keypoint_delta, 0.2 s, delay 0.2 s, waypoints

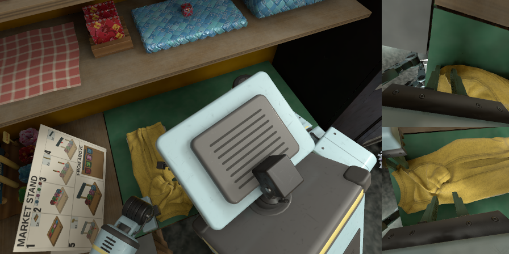R -104 878 320, -39 92 8, -35 -23 91, 34. L -182 964 176, 8 99 8, -35 -5 93, 25. Base. Camera 980, -3 86 52, 100 4 0

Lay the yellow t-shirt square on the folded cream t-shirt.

R499500500501500500502501501 L498501504503500492498499507 B500500500
